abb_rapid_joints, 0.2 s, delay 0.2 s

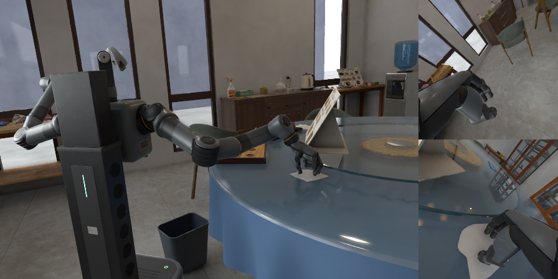R joints -43 58 44 97 36 -77 67, 210 -796 777, 0 0 -100, -2 -100 0, 40, tips 17 18 124, 26 75 125, 6 75 125, -13 40 67. L joints -18 68 60 118 80 -99 10, 376 554 1000, -1 0 -100, -99 -11 1, 22, tips 17 -28 123, 25 -66 125, 6 -66 124, -13 -40 67. Torso joints 483. Base. Camera -1019 -832 1212, 91 34 -23, 33 -94 -7
T_ROB_R: MoveAbsJ [-42.7,57.5,43.8,96.5,36.2,-76.8,67.2], vmax, fine, tool0;
T_ROB_R: g_MoveTo 39.9;
T_ROB_R: Set_thumb [17.1,18.5,123.9];
T_ROB_R: Set_index [26.0,74.6,124.9];
T_ROB_R: Set_middle [5.6,75.2,124.6];
T_ROB_R: Set_ring [-13.1,40.2,67.1];
T_ROB_L: MoveAbsJ [-17.7,68.0,59.7,117.7,80.2,-99.5,9.9], vmax, fine, tool0;
T_ROB_L: g_MoveTo 22.1;
T_ROB_L: Set_thumb [17.0,-27.5,123.5];
T_ROB_L: Set_index [25.2,-66.0,124.7];
T_ROB_L: Set_middle [5.6,-66.2,124.4];
T_ROB_L: Set_ring [-13.1,-40.3,66.6];
Set_torso [483.3];
Set_base [0.0,0.0,0.0];

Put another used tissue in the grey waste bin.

T_ROB_R: MoveAbsJ [-42.6,57.5,43.5,96.3,36.1,-76.6,67.2], vmax, fine, tool0;
T_ROB_R: g_MoveTo 23.2;
T_ROB_R: Set_thumb [17.0,27.3,123.9];
T_ROB_R: Set_index [24.6,64.2,124.9];
T_ROB_R: Set_middle [5.6,66.5,124.6];
T_ROB_R: Set_ring [-13.1,40.1,67.4];
T_ROB_L: MoveAbsJ [-17.7,68.1,59.7,117.8,80.2,-99.5,10.0], vmax, fine, tool0;
T_ROB_L: g_MoveTo 22.5;
T_ROB_L: Set_thumb [16.9,-27.7,123.5];
T_ROB_L: Set_index [25.3,-66.0,124.7];
T_ROB_L: Set_middle [5.6,-66.6,124.1];
T_ROB_L: Set_ring [-13.3,-40.2,66.7];
Set_base [-0.3,0.0,0.0];
